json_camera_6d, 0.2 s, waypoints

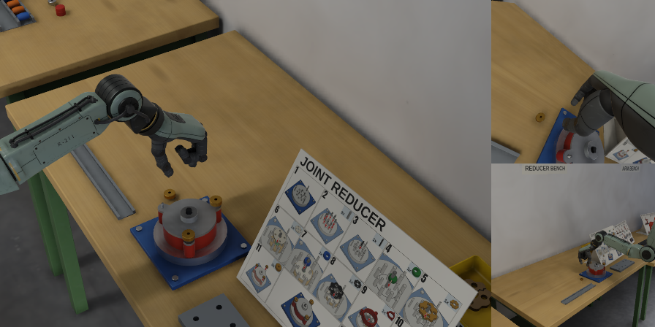R -136 2 1573, 0 76 65, 85 -35 41, 21, tips 20 28 149, 20 84 150, 8 52 90, -14 48 80. Base. Camera 1975, 0 -76 -66
{"arm": {"position": [-0.136, 0.002, 1.573], "rotation": [-0.533, -0.548, 0.644, 0.846, -0.347, 0.405], "gripper": 0.021, "thumb": [0.020, 0.028, 0.149], "index": [0.020, 0.084, 0.150], "middle": [0.008, 0.052, 0.090], "ring": [-0.014, 0.048, 0.080]}, "base": [0.000, 0.000, 0.000]}

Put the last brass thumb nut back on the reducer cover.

{"arm": {"position": [-0.159, 0.009, 1.609], "rotation": [-0.535, -0.551, 0.640, 0.845, -0.348, 0.407], "gripper": 0.021, "thumb": [0.020, 0.028, 0.148], "index": [0.019, 0.084, 0.150], "middle": [0.008, 0.052, 0.090], "ring": [-0.014, 0.048, 0.080]}, "base": [0.000, 0.000, 0.000]}
